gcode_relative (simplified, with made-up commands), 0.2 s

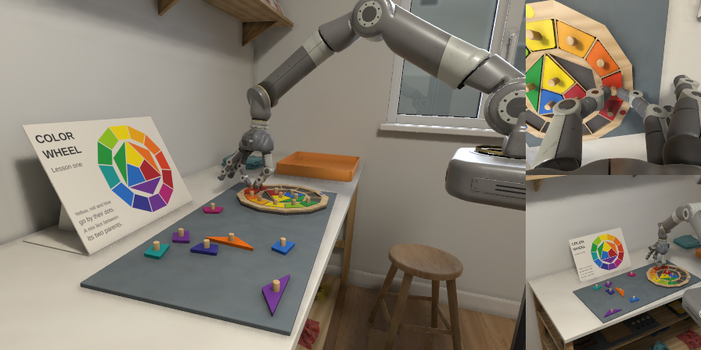R 735 18 62, 4 9 -100, 99 11 5, 8, tips 0 -16 176, 30 106 171, 0 16 178, -30 106 170. Camera 121 934 341, 52 -82 -23, -84 -54 4

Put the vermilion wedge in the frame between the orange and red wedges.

G91 G1 X0.1 Y-0.2 Z-3.4 A0.0 B0.0 C0.5 S0.0
